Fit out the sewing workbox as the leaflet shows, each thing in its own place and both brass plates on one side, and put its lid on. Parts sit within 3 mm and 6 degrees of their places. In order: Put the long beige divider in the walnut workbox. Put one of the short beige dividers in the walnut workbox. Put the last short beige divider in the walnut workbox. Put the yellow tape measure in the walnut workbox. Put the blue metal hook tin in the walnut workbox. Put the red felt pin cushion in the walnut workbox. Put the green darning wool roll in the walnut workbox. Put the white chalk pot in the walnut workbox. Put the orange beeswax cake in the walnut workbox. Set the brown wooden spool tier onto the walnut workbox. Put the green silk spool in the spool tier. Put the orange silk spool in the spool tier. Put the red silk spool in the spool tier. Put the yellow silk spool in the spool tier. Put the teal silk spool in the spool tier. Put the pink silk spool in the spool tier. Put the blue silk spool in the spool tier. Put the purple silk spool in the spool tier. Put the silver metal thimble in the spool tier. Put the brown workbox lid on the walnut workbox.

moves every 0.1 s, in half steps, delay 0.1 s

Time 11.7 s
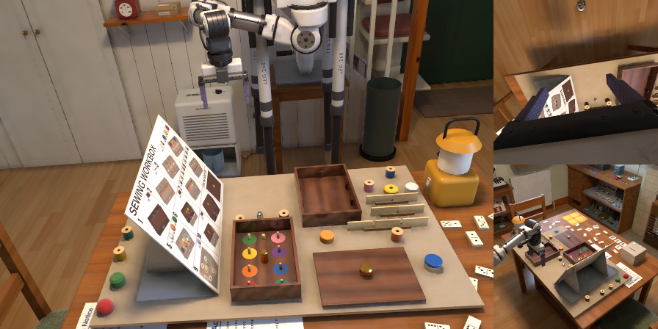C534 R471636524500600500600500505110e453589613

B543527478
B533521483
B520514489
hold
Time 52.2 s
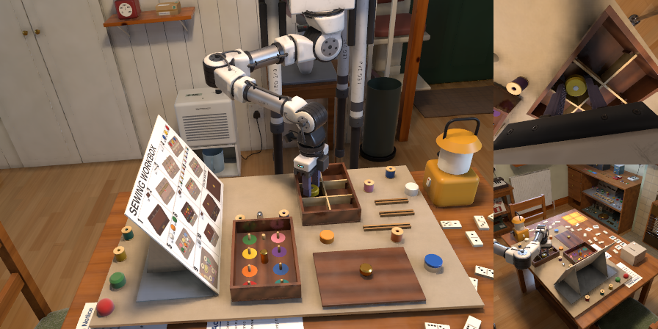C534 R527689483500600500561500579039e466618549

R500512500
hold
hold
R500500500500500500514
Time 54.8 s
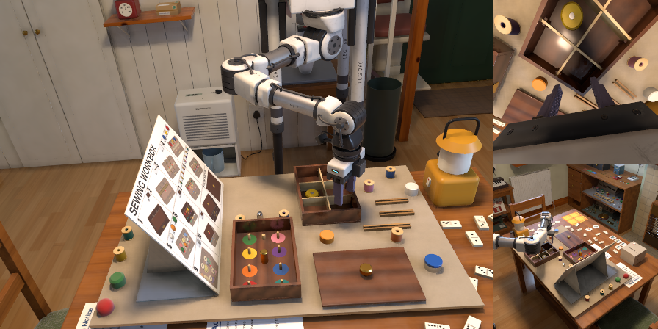C534 R546678462500600501564499577055e483614522

R574502416500506500500e586502428
R574502416500506500500e592502436
R574500416498506500500
R572500416
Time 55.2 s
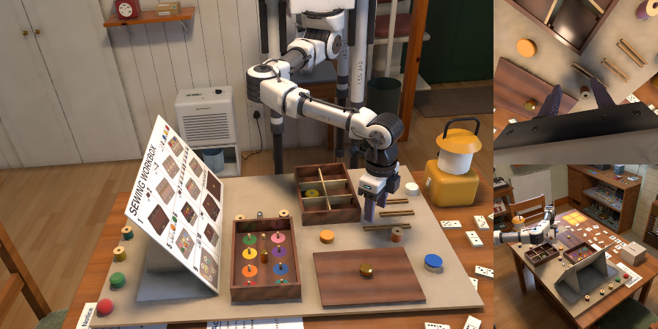C534 R563678442500600501567499574055e501614507

R572504416498504500500
R572508416498506500500
R564516424
R554524435
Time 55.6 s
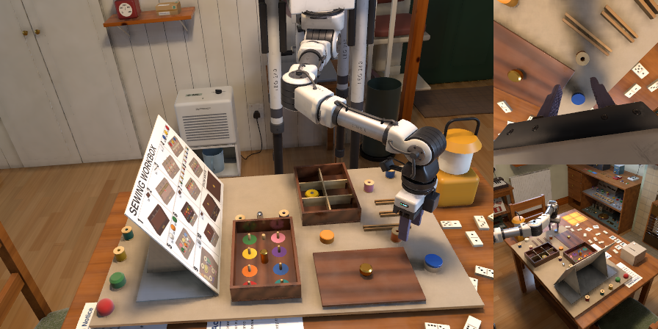C534 R578679425500600501570499572055e525617497

R535526457498502500500
R521524475
R506514486
hold
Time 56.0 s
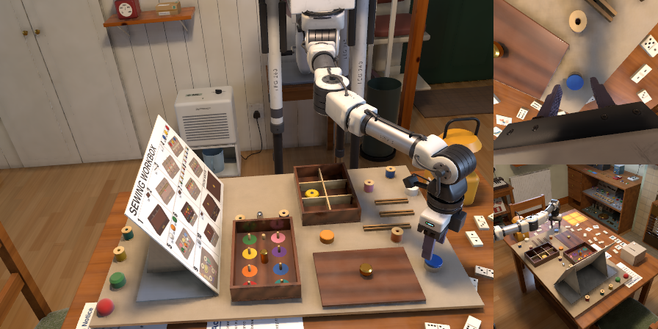C534 R587683416500600501571499571055e543620494

hold
hold
R500510498
R500522496
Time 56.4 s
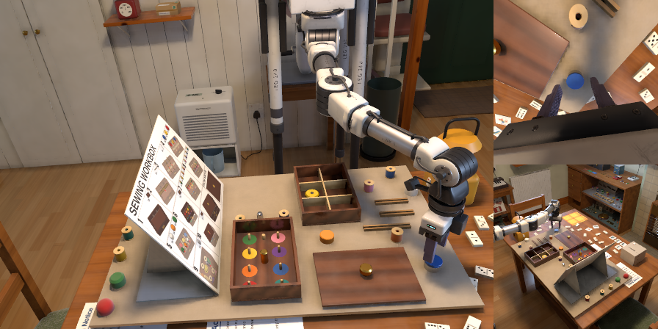C534 R587684415500600500571500571055e544620494

R502532496
R502534496e516510498
R500528498
R500518500
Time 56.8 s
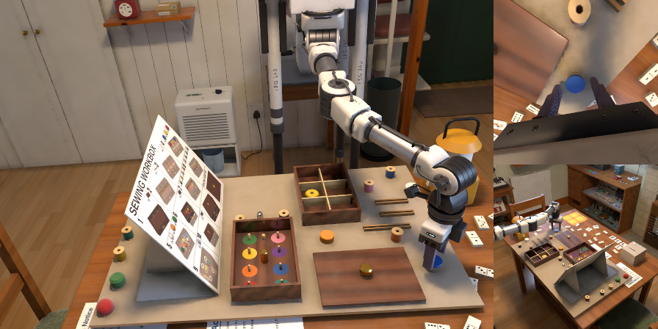C534 R587690414500600500571500571055e546622494

R500510500
hold
hold
R500500500500500500495
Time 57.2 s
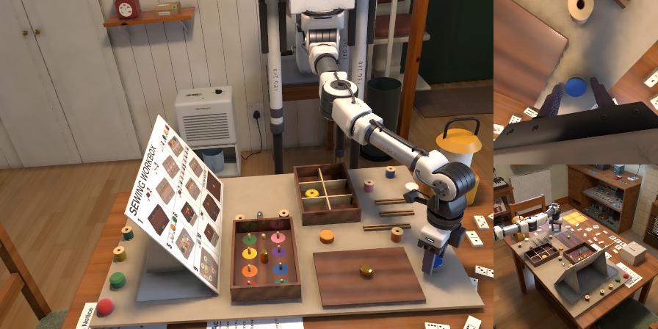C534 R587692414500600500571500571055e547623494

hold
hold
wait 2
R500500500500500500495
hold
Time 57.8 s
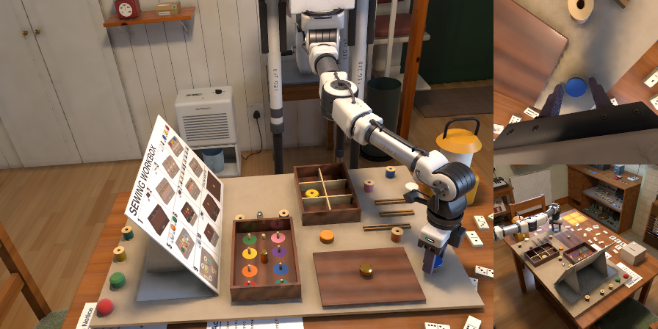C534 R587692414500600500571500571050e547623494

R500500500500500502495
hold
R500500500500500500495
hold
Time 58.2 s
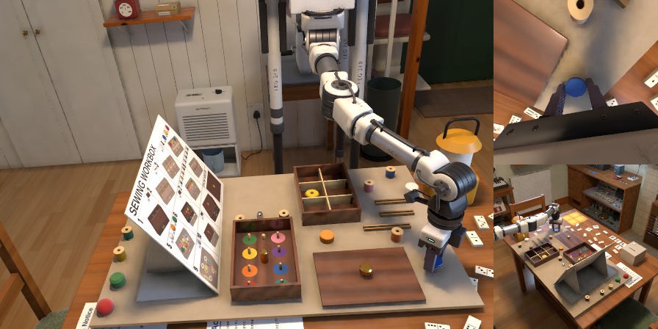C534 R587692414500600500571500571040e547623494

R500500500500500500495
hold
hold
hold
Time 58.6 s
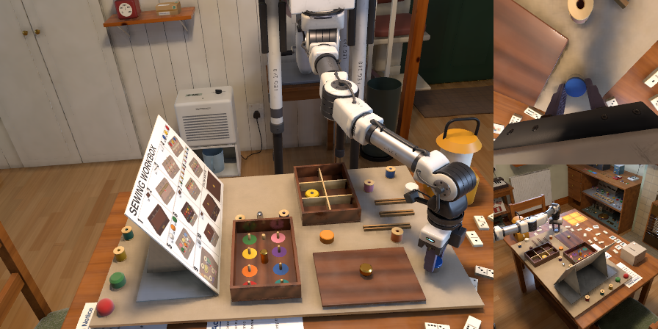C534 R587692414500600500571500571036e547623494

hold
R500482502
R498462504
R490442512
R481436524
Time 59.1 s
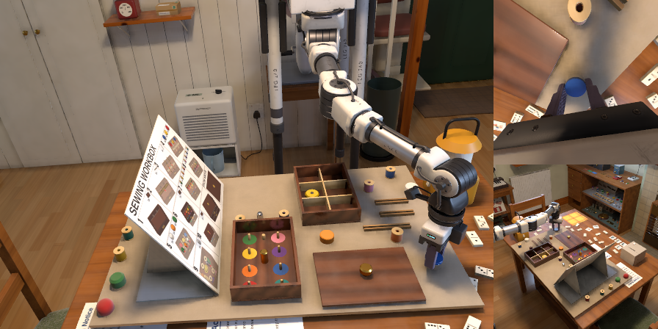C534 R587689414500600500571500571036e546622494

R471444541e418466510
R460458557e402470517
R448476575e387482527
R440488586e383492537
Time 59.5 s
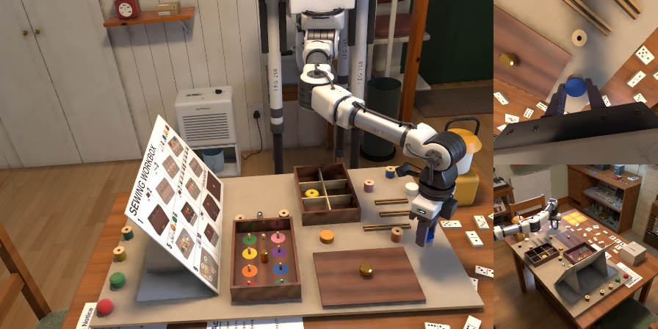C534 R583678420499600499571501571036e529615496

R436496592e387496545
R436500592e395498551
R435502594
R435500594
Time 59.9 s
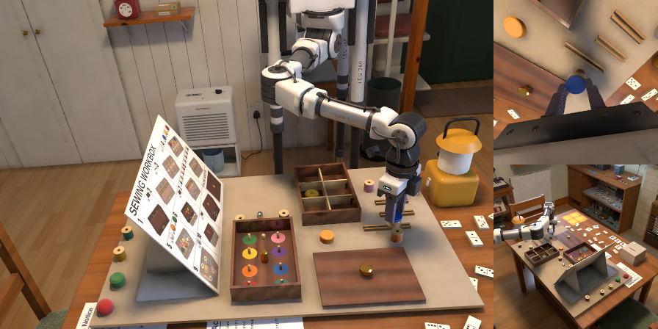C534 R569676440499600499571501571036e506614505

R435500594
R434500592
R434502592
R435502594
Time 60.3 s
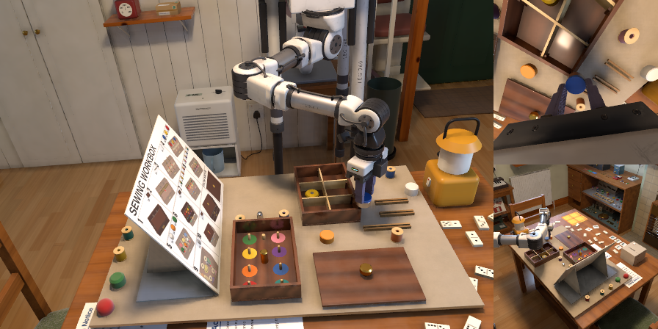C534 R556676460499600499571501571036e487614518

R435500594
R436500592
R436502592
R436504592
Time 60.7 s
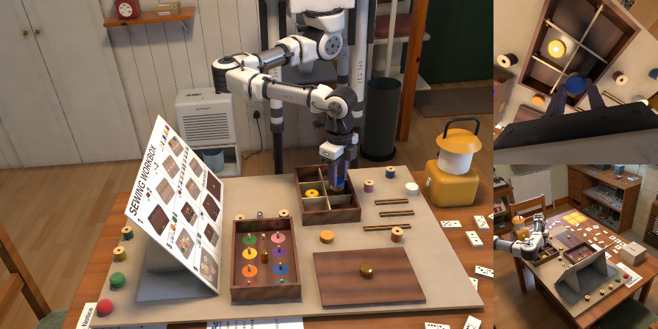C534 R542676479499600499571501571036e473616536

R442506584
R450512573
R465516551
R477516531
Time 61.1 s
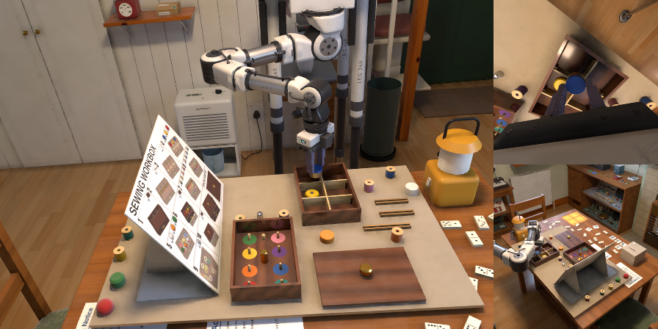C534 R530677496499600500571501571036e463617557

R490510514
hold
Re498452498
Re500452500
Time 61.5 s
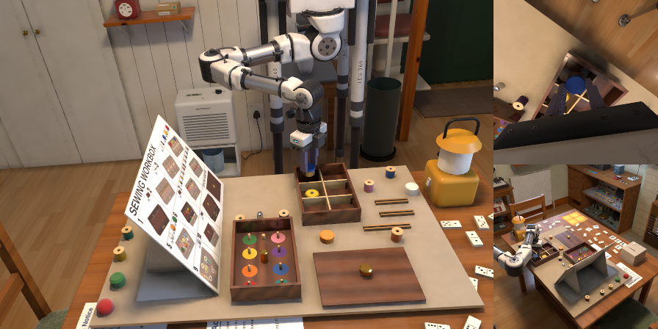C534 R527680501500600500571500571036e462619562

R500500500e500464498
hold
hold
R500512500
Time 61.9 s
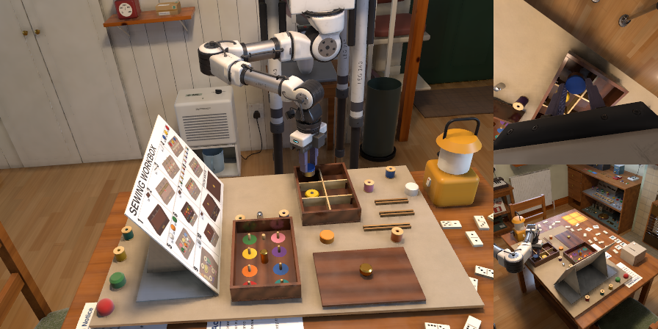C534 R527680501499600500571500571036e462612562

R498526500
R498536498
R500536498
R500530500
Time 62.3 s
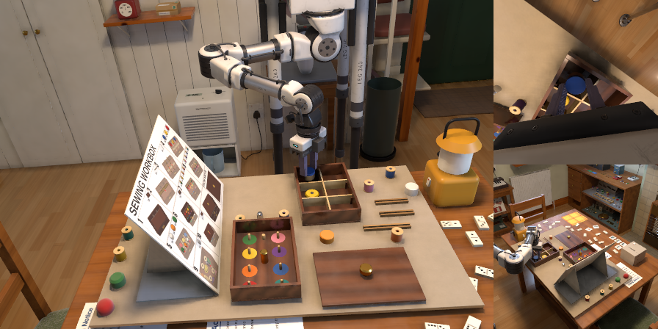C534 R527684500500600500571500571036e462615562

R500520500
R500510502
hold
R500500500
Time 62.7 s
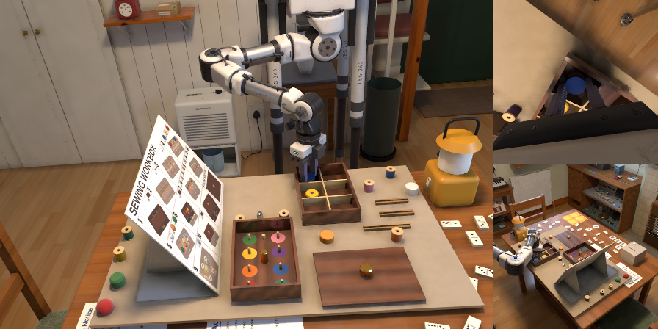C534 R527689501499600500571500571036e462618561

hold
R500500500500500500515
R500500500500500500508
hold
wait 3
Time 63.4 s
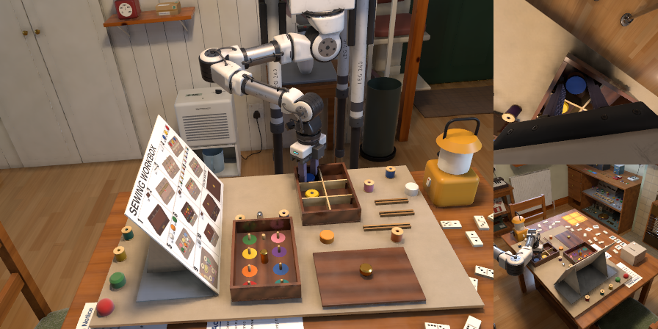C534 R527689501499600500571500571049e462618561

hold
hold
R500496500
R500482500e500480500
R500466500e500462500
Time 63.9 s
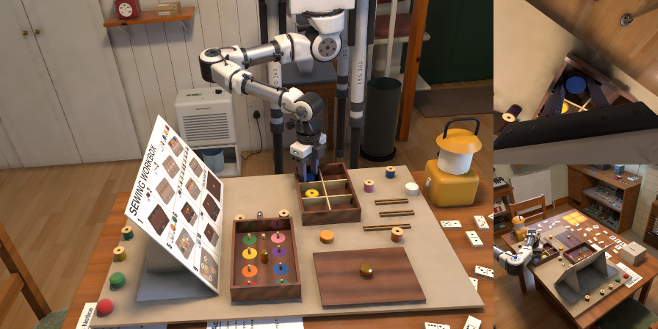C534 R527688501499600500571500571044e462618561

R500452500e500450500
R500448500e500450500
R500446500e500448500
R500454500e500452500
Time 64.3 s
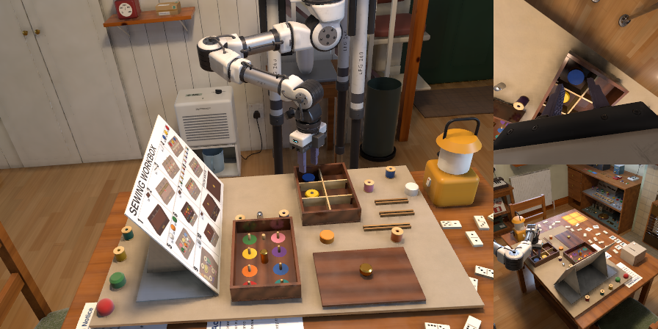C534 R527678501499600500571500571044e462608561

R500468500e500464500
hold
hold
hold
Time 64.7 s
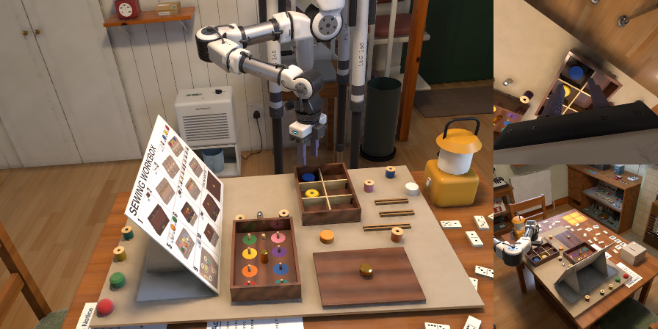C534 R527673501499600500571500571044e462601561

hold
hold
R500480500500498500512
R500458500500496500500
R498428498500488500500
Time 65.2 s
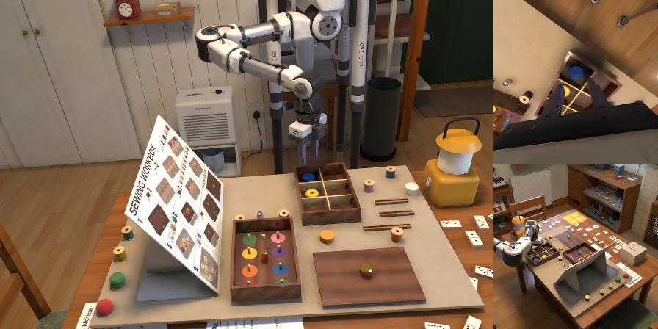C534 R527671501500600500570500571044e462601561

R496406498500480500500
R494392496500474500500e502444506
R492386496500470500500e502442510
R488384492500468500500e504446508
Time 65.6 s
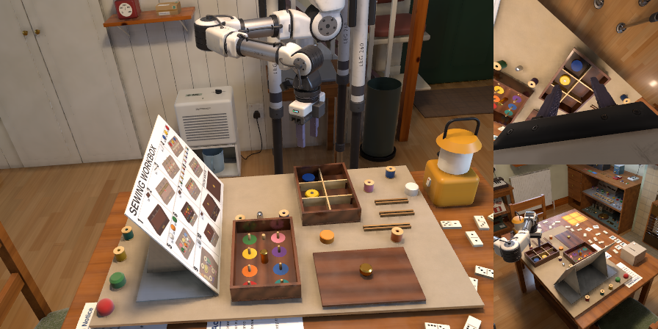C534 R526653500500600500561500579056e462592563

R484386490500470500500e506452506
R480394485502472500500e504460504
R476406481502472500500e506466498
R469420477500474500500e506474498
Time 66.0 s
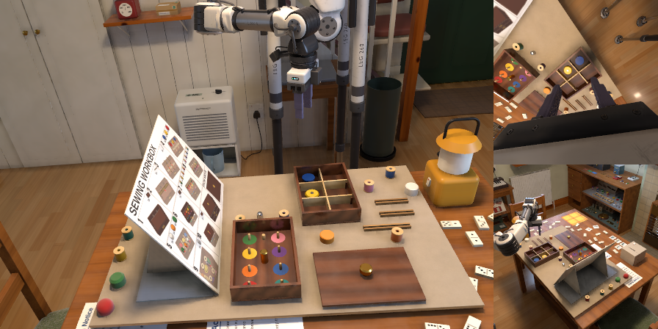C534 R523630498500600500542500591056e463582564

R463436473500478500500e508462504
R459456469500482500500e510456508
R453474465500482500500e506474504
R439490456500480500500e500504494
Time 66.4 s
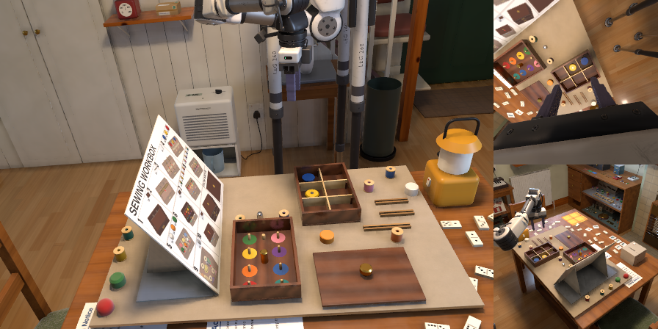C534 R516616493500600500527500596056e465574565

R425498446500476500500e498518484
R422506442500478500500e501520478
R427512446500482502500e501518480
R447516461500490502500e500514484
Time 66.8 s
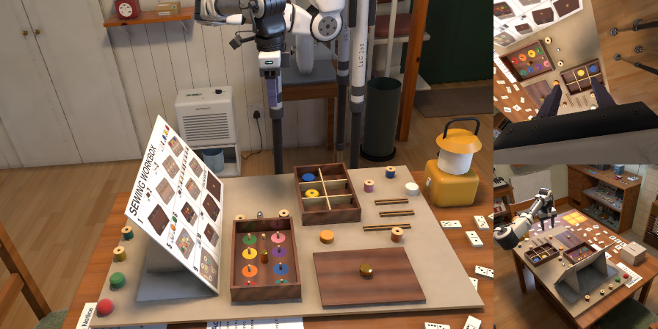C534 R502615482501600500511500599056e465576562

R467518475
R484512488
hold
hold
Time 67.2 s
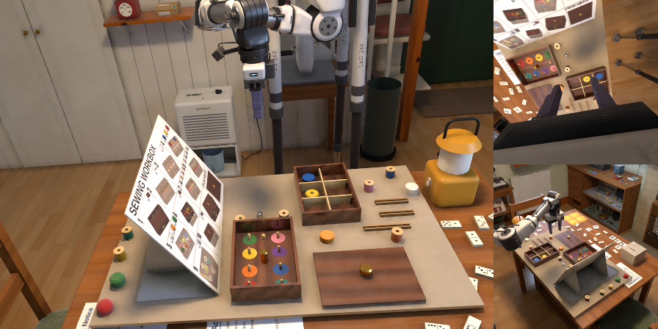C534 R494618477500600501507499600056e465578559

hold
B500499500
B501496500
B502491500
B504486500
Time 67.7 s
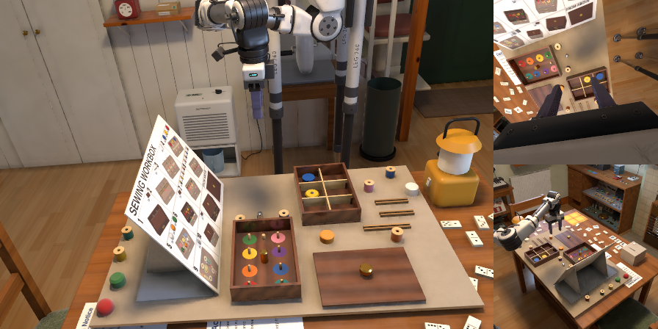C534 R494618476500600500507500600056e464578559

B505482500
B507478500
B508474500
B509471500
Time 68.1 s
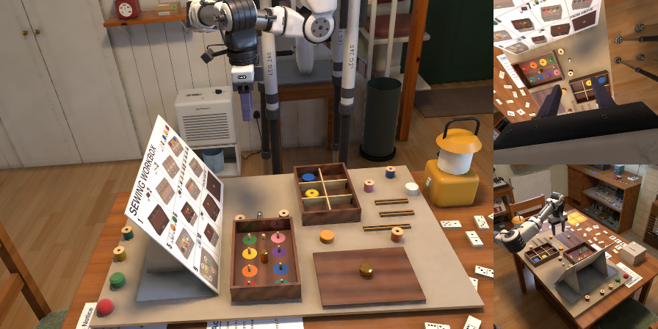C534 R486618474500600500507500600056e457578557

B510467501
B511464501
B512461500
B513459500
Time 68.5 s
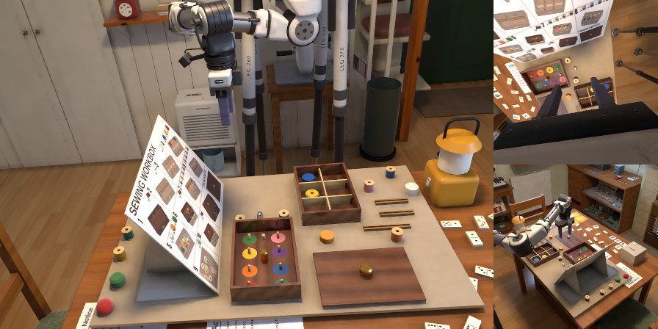C534 R473618470500600500507500600056e444578553

B513457500
B513456500
B514455500
B514455501
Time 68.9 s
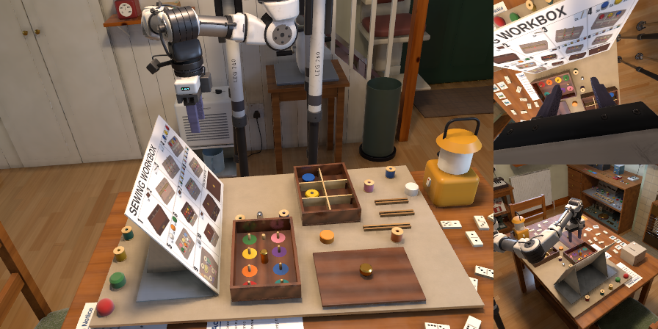C534 R456618465500600500507500600056e426578548

R500500500500498500500 B514454501
R500500500 B514455500
B514455500
B513457500
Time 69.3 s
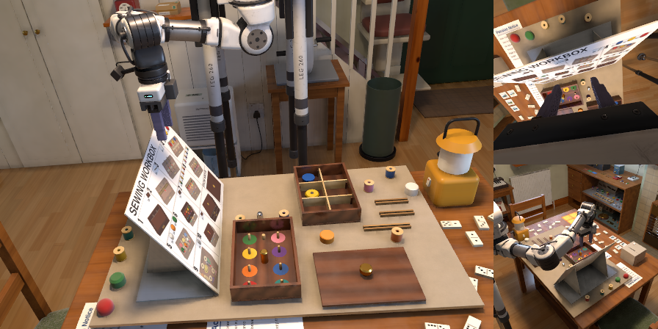C534 R437618459500600500506500600056e407578542

B512459500
B512461500
B511464500
B510467500
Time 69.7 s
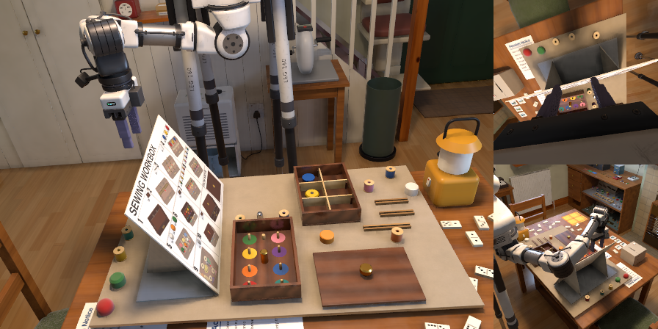C534 R419618454500600500506500600056e390579536

B509470500
B508474501
B507478501
B506482500
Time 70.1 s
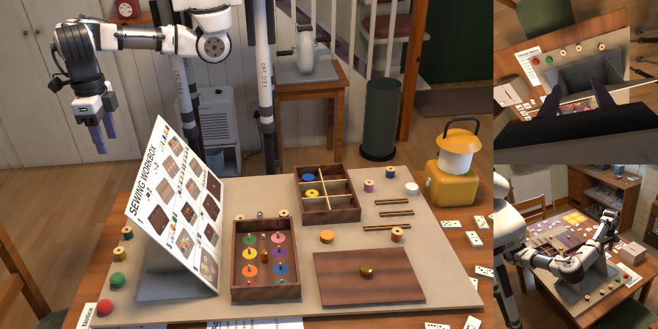C534 R407618450500600500506500600056e377579532

B504486500
B503491500
hold
hold
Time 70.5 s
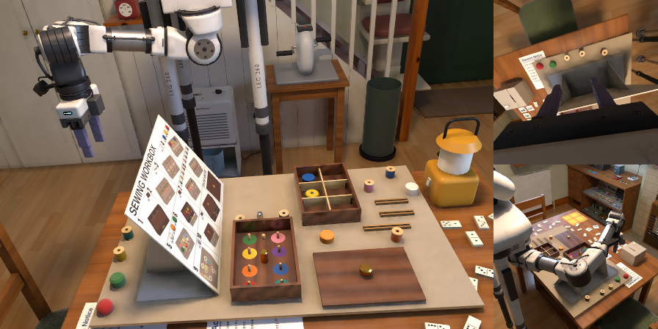C534 R401618448500600500506500600056e371579530

hold
hold
hold
hold
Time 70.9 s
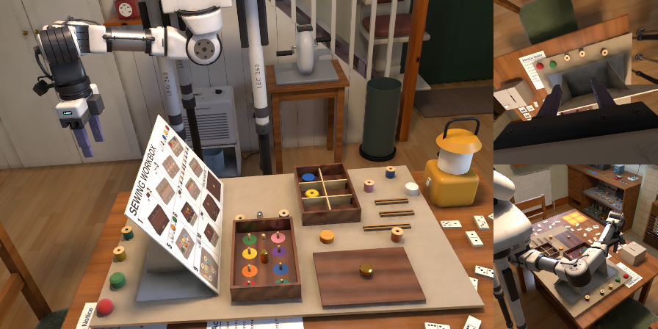C534 R401618447500600500506500600056e371579530

hold
R500514490500500500503
R499530480500502500500
R499554464500508500500
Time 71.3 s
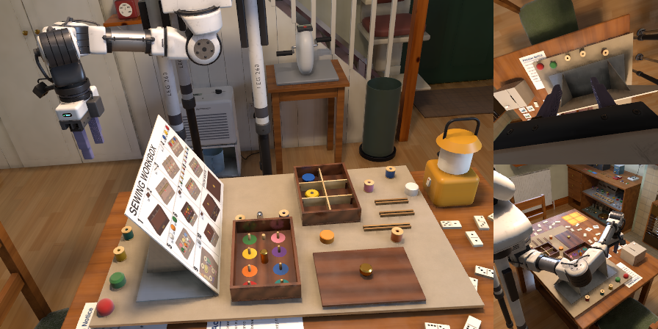C534 R401619447500600500506500600056e371579530

R497572452500516500500e507530462
R498584444500520500496e509536458
R496588442500522500500e513536452
R498588440498522500500
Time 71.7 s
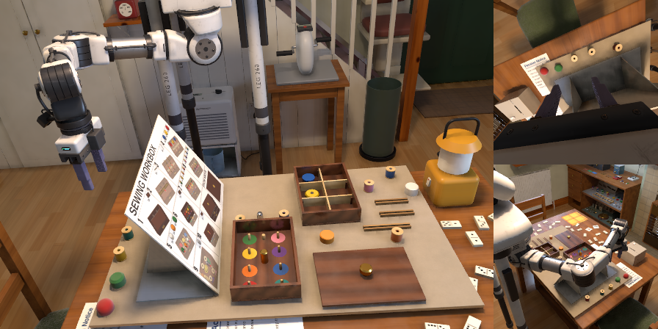C534 R400635436500600501517499599059e372585522

R498588440498522500505
R498590440498522500500
R498590440500524502500e526544451
R498588438498524502500e532540445
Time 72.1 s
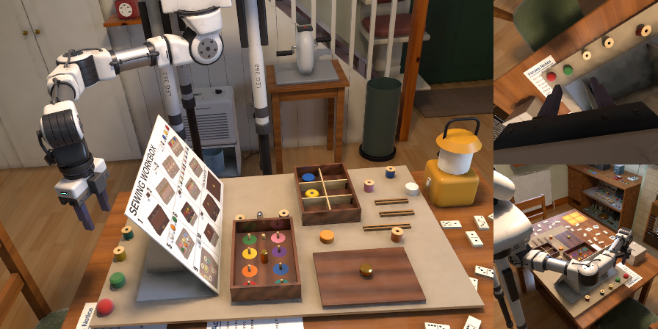C534 R399654424500600501533499595054e376595512

R496586436498522502500e536538445
R496588434498522500500e542544443
R496586434498522500500e548546441
R498570436498518500500
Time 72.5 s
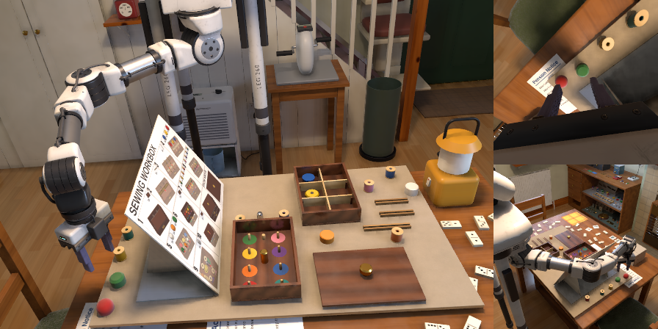C534 R399672410500600501548499588054e384604500

R498558444498514502500
R497540454
R497524466
hold
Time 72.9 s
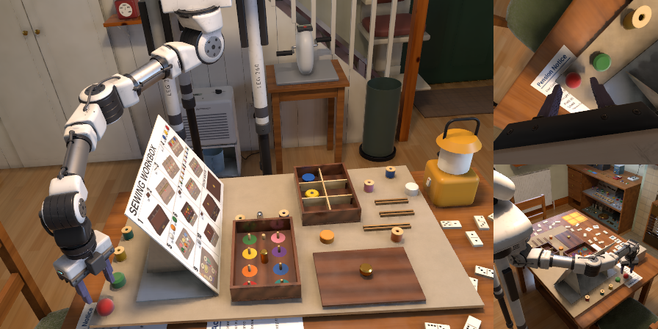C534 R398683400500600500555500584054e395610490

R498502494
hold
hold
R502510498
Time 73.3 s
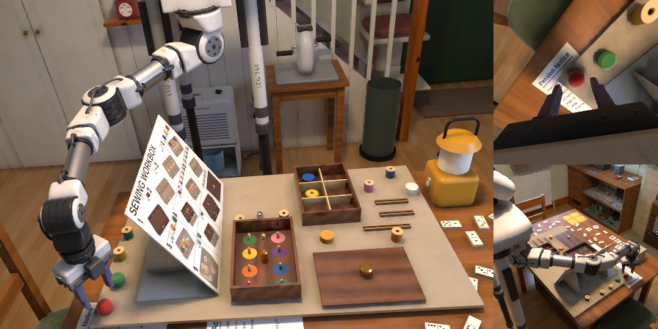C534 R398684398499600500555500584054e397611488

R504522498
R506534496
R504538498
R502532498
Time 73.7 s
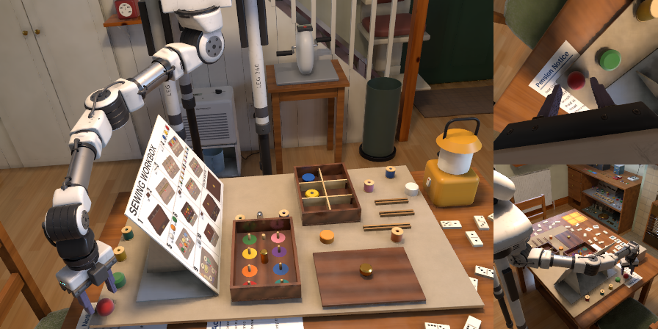C534 R399689398499600500554501584054e398613487

R500522500
hold
R500504500
hold
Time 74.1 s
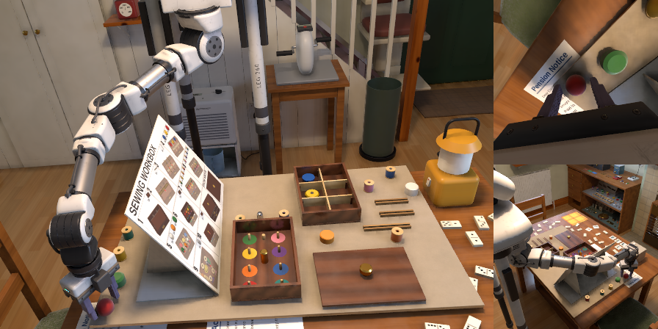C534 R399693398499600500555501584054e400616486

R500500500500500498495
hold
hold
hold
hold
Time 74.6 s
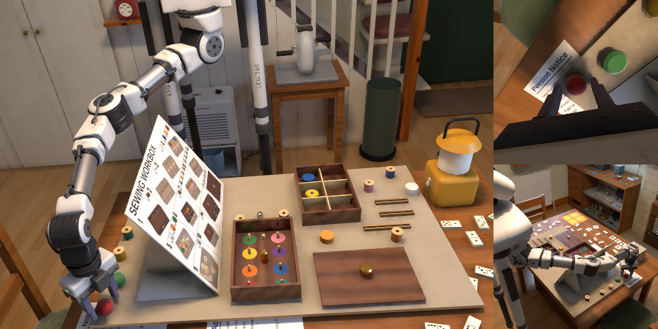C534 R399693398500600500555500584054e400616486

R500500500500500500495
hold
R500500500500500500495
hold
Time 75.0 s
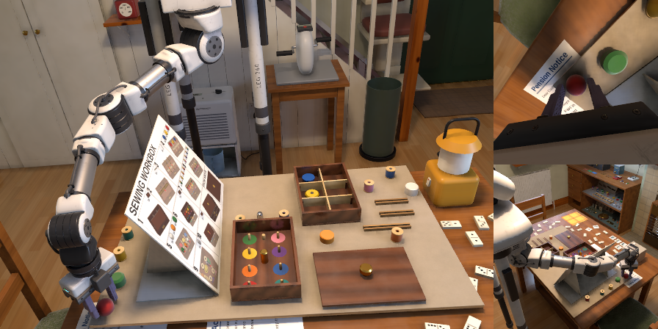C534 R399693398500600500555500584044e400616486

R500500500500500500495
hold
R500500500500500500495
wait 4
R500480500
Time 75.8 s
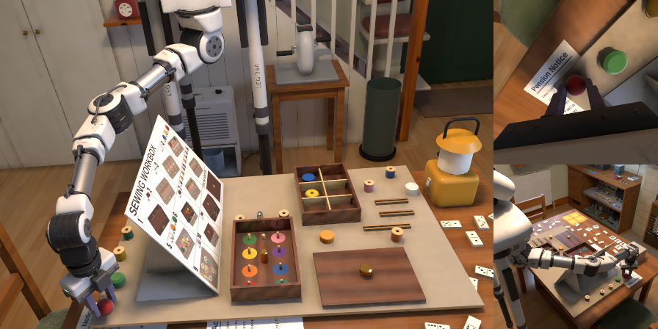C534 R399693398500600500555500584036e400616486

R500458500e488472504
R500426500e484458500
R500404500502502500500e486450504
R500388500e488444502
